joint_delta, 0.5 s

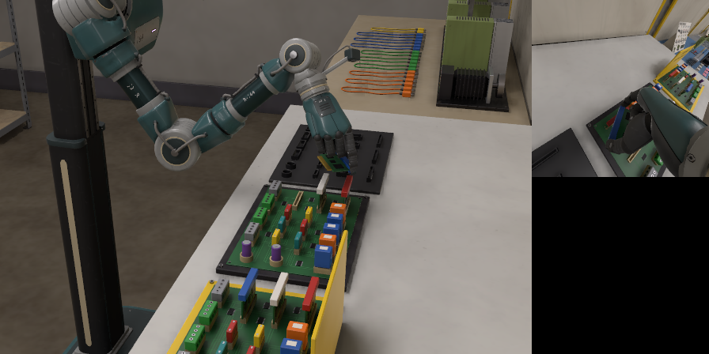R joints 31 0 -9 101 -22 -104 64, 608 -156 116, 21 19 -96, 51 -86 -6, 48, tips 15 4 124, 15 90 125, 7 45 63, -10 43 56, -22 42 51. Torso joints 770. Base. Camera 792 -1431 697, -24 87 -44, 96 26 0

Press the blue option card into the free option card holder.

R540597469439736619425485t501515499i501485500m500500500r500500500l500500500 B500500500
